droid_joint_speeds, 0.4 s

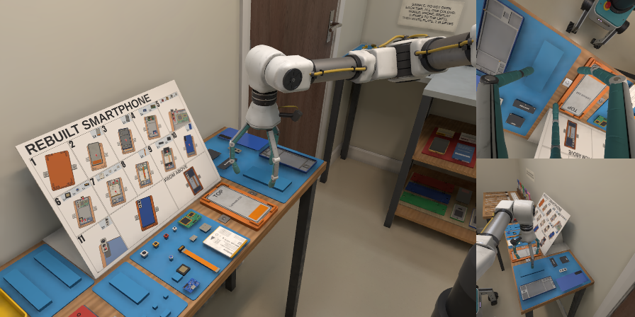R joints 54 46 -68 113 65 -94 -25, 521 -196 51, 1 0 -100, 6 100 0, 105, tips 0 -59 199, 51 29 200, -51 30 200. Torso joints 422. Base. Camera 149 524 612, 44 -72 -54, -85 -53 1

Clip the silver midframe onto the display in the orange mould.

[-0.06, 0.42, 0.07, -0.04, 0.12, 0.20, -0.39, 0.40, 0.000, 0.000, 0.000, 0.000, 0.000, 0.000, 0.000, 0.000, 0.000, -0.001, 0.000, 0.000, 0.000]
